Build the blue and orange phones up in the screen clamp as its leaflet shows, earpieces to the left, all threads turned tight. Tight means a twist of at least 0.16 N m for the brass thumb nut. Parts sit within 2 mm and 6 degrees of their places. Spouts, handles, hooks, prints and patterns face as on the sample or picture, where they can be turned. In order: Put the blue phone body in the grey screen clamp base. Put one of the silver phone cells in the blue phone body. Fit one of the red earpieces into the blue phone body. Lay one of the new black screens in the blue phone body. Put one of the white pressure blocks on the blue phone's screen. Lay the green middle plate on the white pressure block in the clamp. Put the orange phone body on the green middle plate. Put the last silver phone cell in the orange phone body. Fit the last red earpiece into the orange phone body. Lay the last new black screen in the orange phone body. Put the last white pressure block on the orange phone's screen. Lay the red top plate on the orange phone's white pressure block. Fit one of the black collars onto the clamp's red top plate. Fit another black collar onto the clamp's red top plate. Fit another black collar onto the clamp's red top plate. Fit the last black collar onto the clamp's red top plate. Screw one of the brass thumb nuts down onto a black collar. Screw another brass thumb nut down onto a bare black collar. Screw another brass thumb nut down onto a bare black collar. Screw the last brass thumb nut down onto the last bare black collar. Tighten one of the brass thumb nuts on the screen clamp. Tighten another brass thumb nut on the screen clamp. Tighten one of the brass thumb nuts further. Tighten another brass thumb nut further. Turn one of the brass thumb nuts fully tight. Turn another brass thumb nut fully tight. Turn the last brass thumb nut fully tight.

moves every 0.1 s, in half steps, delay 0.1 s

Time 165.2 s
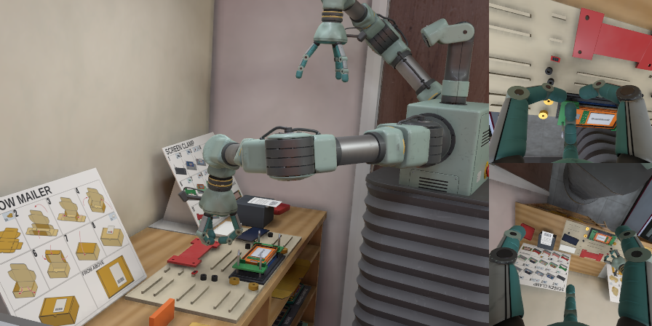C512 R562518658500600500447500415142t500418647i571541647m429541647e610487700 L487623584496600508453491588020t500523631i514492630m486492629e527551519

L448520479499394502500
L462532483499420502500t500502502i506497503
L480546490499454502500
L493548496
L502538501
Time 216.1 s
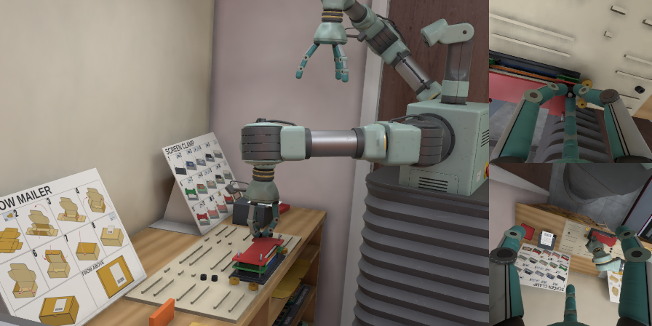C512 R562518658500600500447500415142t500418647i571541647m429541647e610487700 L518626621500600500457500590012t500514647i512493647m487493647e515552553

Lt500503500i503498500m497498500
L504496502t500504500i503498500m497498500
hold
Lt500503500i502499500
L502496501501498498500t500501500i501500500
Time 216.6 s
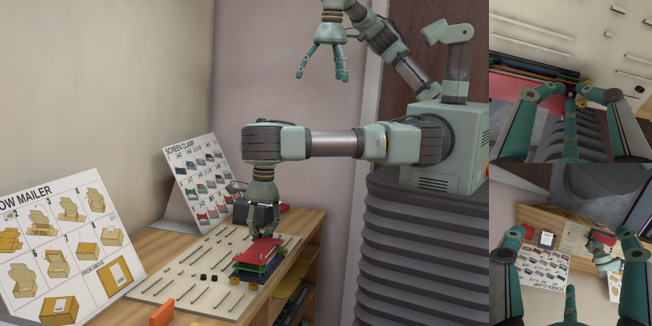C512 R562518658500600500447500415142t500418647i571541647m429541647e610487700 L518626621500600500457500590021t500518647i516491646m484491647e515552553

L498486495501496498500
L489476481500488500500
L470476456499472502500
L452484431499456502500
L435498411500444500500
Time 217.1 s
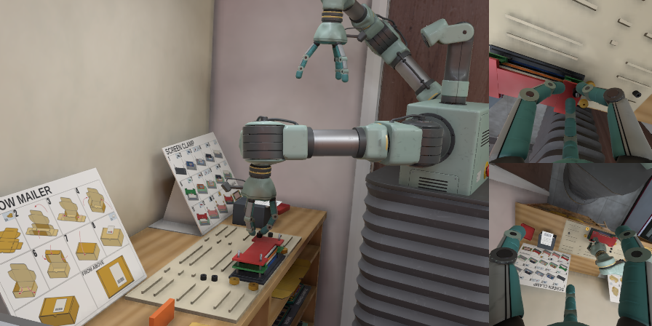C512 R562518658500600500447500415142t500418647i571541647m429541647e610487700 L515623616500600500447500585022t500519647i517491646m484490647e515550549

L428510402502438501500
L428518399500436500500
L428520399499436502500
L428520402499436502500
L428520403499436502500
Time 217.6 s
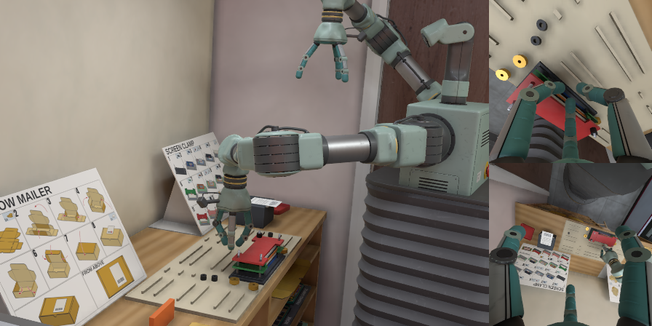C512 R561518657500600500447500415142t500418647i571541647m429541647e610487700 L498626594500600500413500550022t500519647i517491646m484490647e521553530

L434520409499440502500
L440520419499448502500e512504477
L459520439500462500500
L474516462500476500500
L490512484
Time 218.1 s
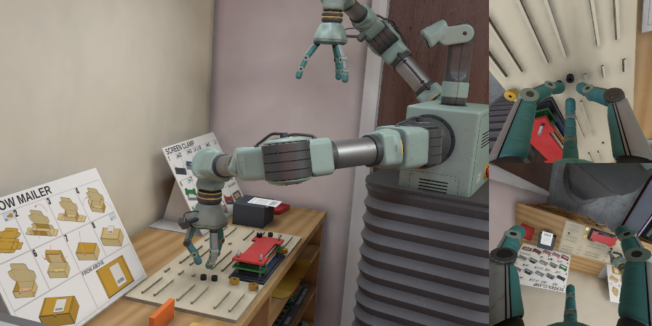C512 R562518658501600500447500415142t500418647i571541647m429541647e610488700 L484631575500600500401500511022t500519647i517491646m484490647e526554521

L497508496499496502500
L504504502
L504500502
hold
hold
hold
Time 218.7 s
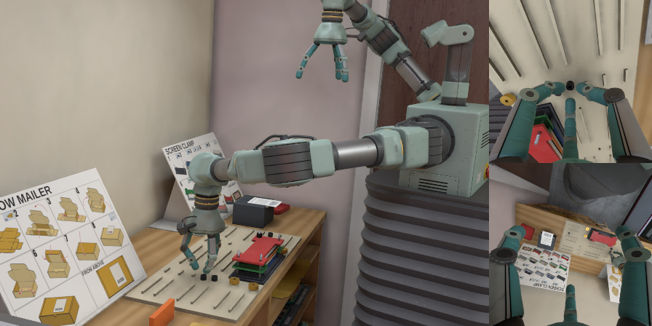C512 R562518658500600500447500415142t500418647i571541647m429541647e610487700 L483634574500600500400500507022t500519647i517491646m484490647e526555521

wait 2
L504506502
L504514502
L504522500
L503522499
L503518499
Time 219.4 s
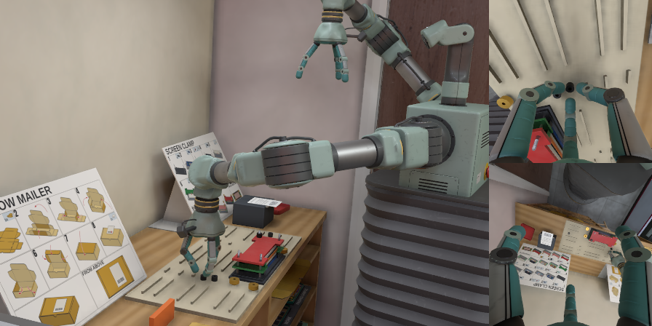C512 R562518658500600500447500415142t500418647i571541647m429541647e610487700 L483636574500600500400500508022t500519647i517491646m484490647e526556521

L502508501
L504502500
hold
hold
Lt500496500i496502500m503502500
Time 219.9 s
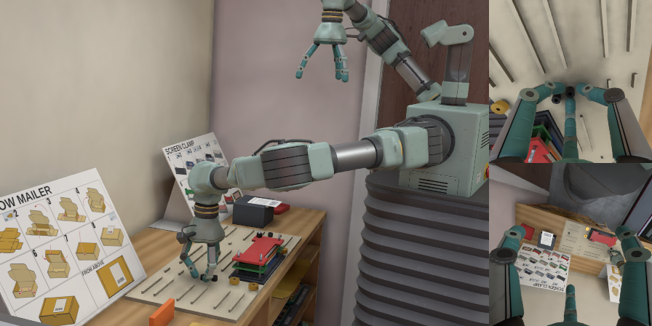C512 R562518658500600500447500415142t500418647i571541647m429541647e610487700 L483639574500600500400500508022t500519647i517491646m484490647e526558522

Lt500495500m504503500
Lt500495500i496502500m504503500
L502496501t500495500i495502500m505503500
Lt500495500i496502500m505503500
Lt500498499i498501499m503501499
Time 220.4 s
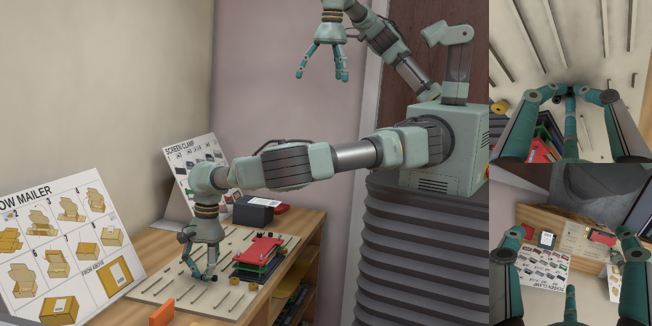C512 R562518658500600500447500415142t500418647i571541647m429541647e610487700 L483639574500600500400500508013t500514647i513493647m487493647e526558522

Lt500496497i494504496m507504496
Lt500495497i492505495m508505495
Li493504496m507504495
hold
Lm506503496
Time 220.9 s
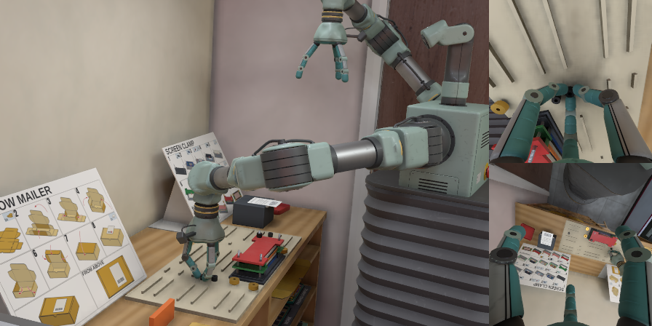C512 R562518658500600500447500415142t500418647i571541647m429541647e610487700 L483639574500600500400500508010t500513647i512494646m488494647e526558522

hold
hold
L503492499
L504486500
L506468501
L513450504
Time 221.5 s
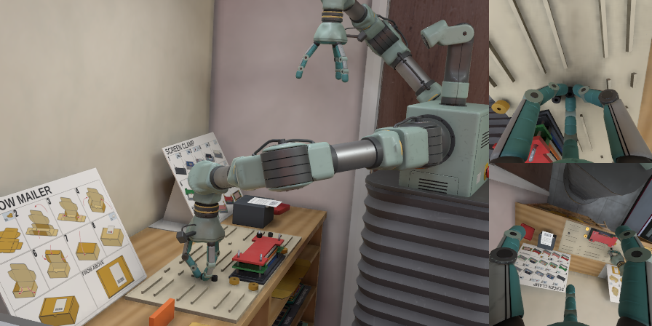C512 R562518658500600500447500415142t500418647i571541647m429541647e610487700 L483638574500600500400500508010t500513647i512494646m488493646e526557522

L533430510
L558418518
L581422525
L591434528
L583452526
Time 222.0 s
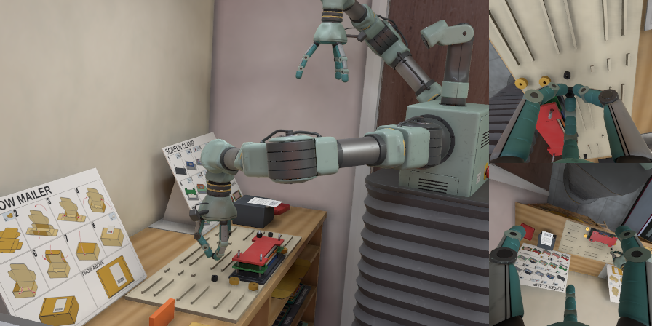C512 R562518658500600500447500415142t500418647i571541647m429541647e610487700 L492624577499600500400499508010t500513647i512494646m488493646e528552517

L564468521
L538486513
L518500504
hold
hold
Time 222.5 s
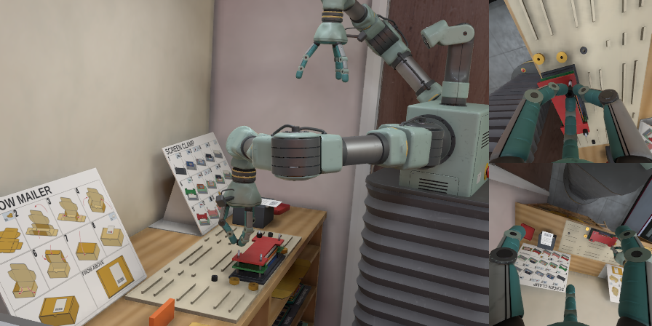C512 R562518658500600500447500415142t500418647i571541647m429541647e610487700 L504618581499600500400499508010t500513647i512494646m488493646e529550515

hold
hold
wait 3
L502500501
L502502501
L502506501501500498500
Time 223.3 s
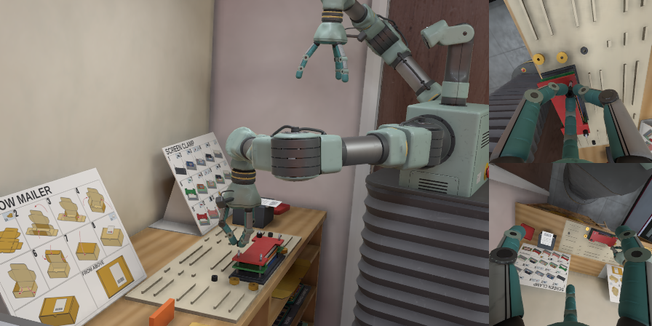C512 R562518658500600500447500415142t500418647i571541647m429541647e610487700 L504618581500600500400500508010t500513647i512494646m488493646e529551515

L504506502
L504506502
L504504502
L502504501
L503504499
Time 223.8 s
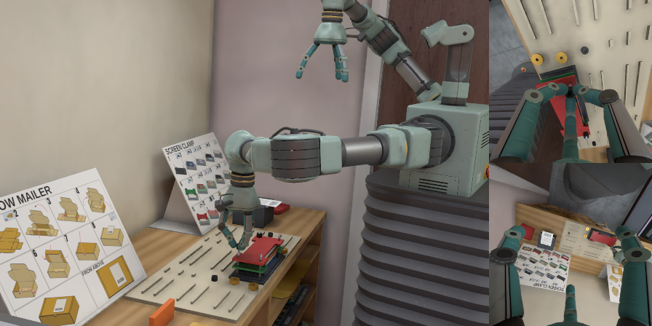C512 R562518658500600500447500415142t500418647i571541647m429541647e610487700 L504620581501600500400501508010t500513647i512494646m488493646e529551516

L504506500
L504506500
Lt500495497i493502496m506503497
hold
hold
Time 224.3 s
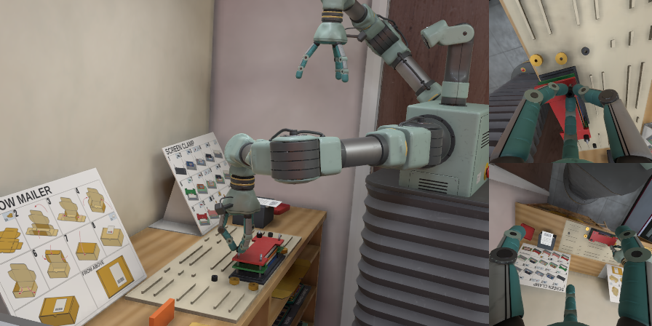C512 R562518658500600500447500415142t500418647i571541647m429541647e610487700 L504622581501600500400501508010t500513647i512494646m488493646e529552516

hold
hold
L502500501
L502506501
L504510502
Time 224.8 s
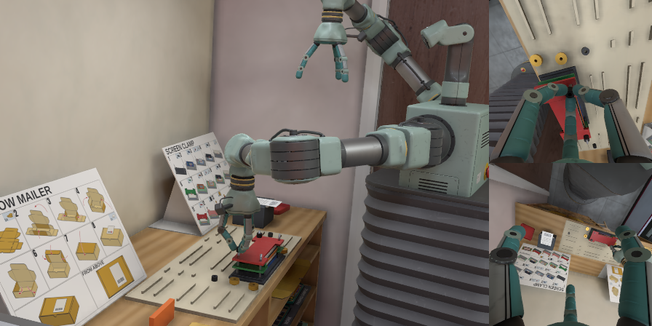C512 R562518658500600500447500415142t500418647i571541647m429541647e610487700 L504622581501600500400501508010t500512646i512493646m488493646e529552516

L504512500
L504510500i494504497
L503506499t500496499i495503498m505503498
Lt500499499i498501499m502501499
Lt500501500i501499500m499500500
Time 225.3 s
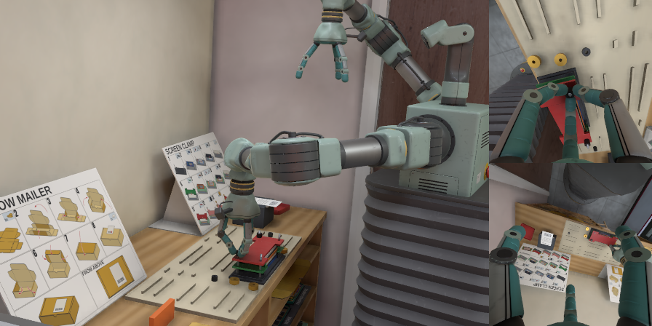C512 R562518658500600500447500415142t500418647i571541647m429541647e610487700 L504625581501600500400501508010t500512646i512493646m488493646e529553516

Lt500502500i502499500m498499500
L502498501t500503500i503498500m497498500
Lt500503500i503498500m497498500
Lt500503500
Lt500503500
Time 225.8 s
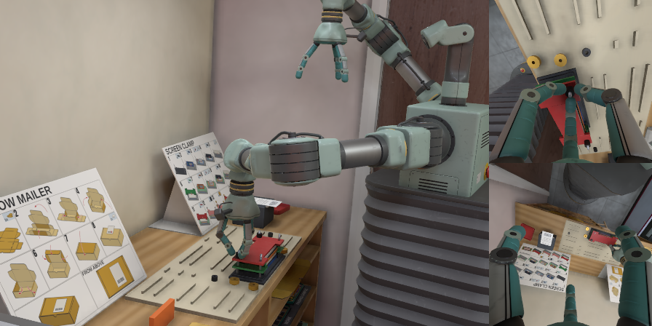C512 R561518658500600500447500415142t500418647i571541647m429541647e610487700 L504625581501600500400501508017t500516646i515491646m485492646e529553516

L504492502t500501500
L502480501
L496468498
L481470488499500502500t500501500
L465486480
